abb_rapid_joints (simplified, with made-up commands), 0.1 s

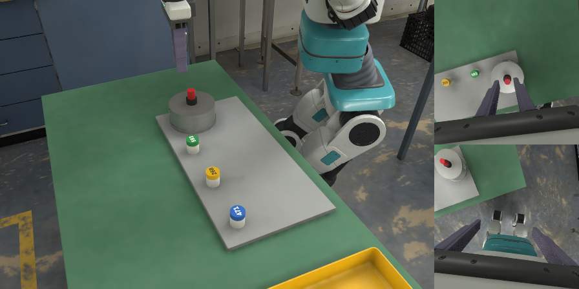R joints 140 5 -89 89 -41 96 -93, 281 45 325, 0 0 -100, 0 -100 0, 128. L joints -36 136 35 87 126 -83 42, 481 353 193, 0 0 -100, 34 -94 0, 35. Torso joints 276. Camera 316 1243 664, 7 -77 -63, -100 -7 -2
T_ROB_R: MoveAbsJ [139.5,5.5,-88.6,88.7,-40.6,96.1,-93.3], v10, fine, tool0;
T_ROB_R: g_MoveTo 128.0;
T_ROB_L: MoveAbsJ [-36.0,135.8,34.9,86.8,126.2,-83.0,41.6], v10, fine, tool0;
T_ROB_L: g_MoveTo 34.8;
Set_torso [276.1];

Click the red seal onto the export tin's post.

Stop;
